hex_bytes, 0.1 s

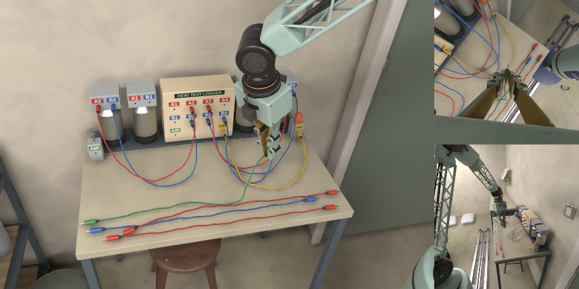R 174 662 793, 22 96 18, 64 0 -77, 12. Base. Camera 847, 2 63 77, 100 -4 0

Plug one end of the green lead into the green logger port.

77371F78A8387FE73FFFF800800800
